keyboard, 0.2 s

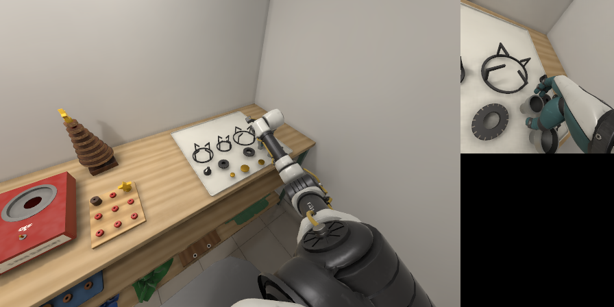R 194 545 667, 0 100 0, 17 0 99, 58, tips 15 10 125, 24 83 125, 6 83 125, -10 40 66, -22 40 59. Base. Head -36 41. Camera 611, 2 70 71, 100 -3 0

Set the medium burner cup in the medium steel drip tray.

> x7 thumb 0 5 0 index 0 -5 0 middle 0 -5 0
